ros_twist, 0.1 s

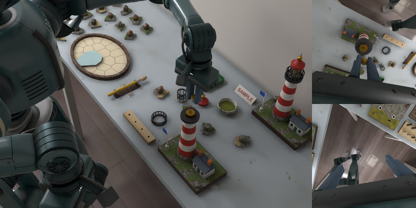R 347 -333 1176, 0 0 -100, 0 -100 0, 110. L 485 125 1067, 0 1 -100, -87 49 1, 15. Base. Camera 583 -626 1850, -18 66 -73, 97 26 -1

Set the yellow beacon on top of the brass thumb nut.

right_twist: {linear: {x: 0.000, y: 0.000, z: 0.000}, angular: {x: 0.00, y: 0.00, z: 0.00}}
right_gripper: {position: 0.110}
left_twist: {linear: {x: -0.006, y: -0.036, z: -0.066}, angular: {x: 0.00, y: 0.00, z: 0.00}}
left_gripper: {position: 0.008}
cmd_vel: {linear: {x: 0.000, y: 0.000}, angular: {z: 0.00}}
